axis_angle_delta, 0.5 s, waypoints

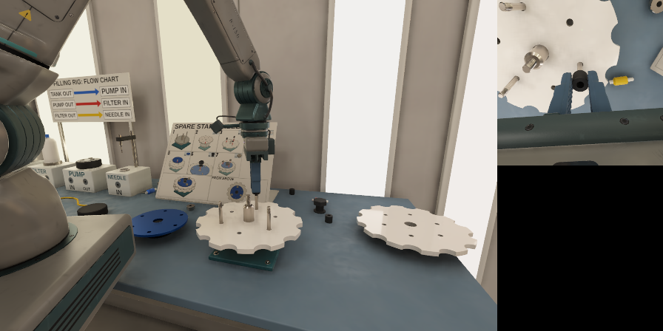R 293 -373 991, 0 0 -100, 100 1 0, 18. Base. Camera -269 -328 1172, 97 -5 -23, -6 -100 -2

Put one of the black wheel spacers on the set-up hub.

position: 0.0 0.0 -1.2; gripper: 0.0
base: 0.0 0.0 0.0
